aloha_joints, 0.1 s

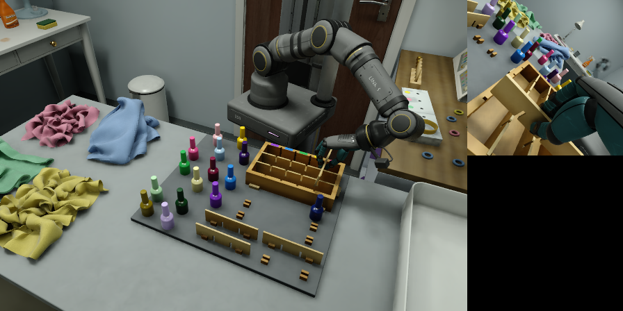R joints -78 52 -15 63 -20 105 140, 298 352 878, 7 -22 -97, 26 -94 23, 1, tips 13 32 104, 18 46 106, 3 46 105. Torso joints 472. Base. Camera 948 589 1439, -59 -50 -64, -65 76 1
[-1.355, 0.907, -0.268, 1.096, -0.345, 1.839, 2.442, 0.01, 0.013, 0.032, 0.104, 0.018, 0.046, 0.106, 0.003, 0.046, 0.105, 0.472, 0.000, 0.000, 0.000]

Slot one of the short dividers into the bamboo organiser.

[-1.349, 0.912, -0.263, 1.099, -0.343, 1.834, 2.425, 0.00, 0.014, 0.036, 0.103, 0.018, 0.043, 0.105, 0.003, 0.044, 0.105, 0.472, 0.000, 0.000, 0.000]
